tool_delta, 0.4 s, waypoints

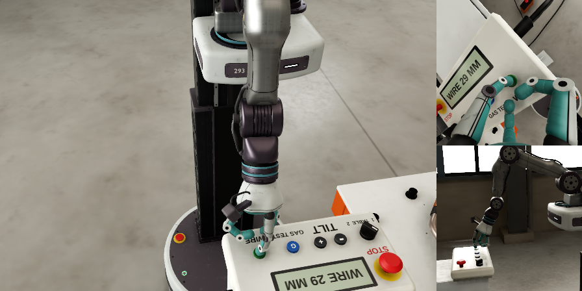R 69 592 388, 2 88 -47, -41 43 80, 8, tips 0 0 123, 14 8 91, -14 8 91. Camera 1584, 0 67 74, 100 0 0

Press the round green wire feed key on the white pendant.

R505486451500500500501t500500500i500500501m500500501
